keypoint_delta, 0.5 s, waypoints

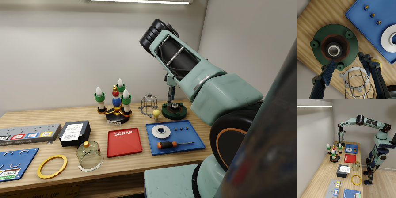R 154 464 772, 0 100 0, -36 0 -93, 70. Base. Camera 580, 1 51 86, 100 -2 0

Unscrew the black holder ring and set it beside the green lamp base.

R532515520547500460454500543 B500500500
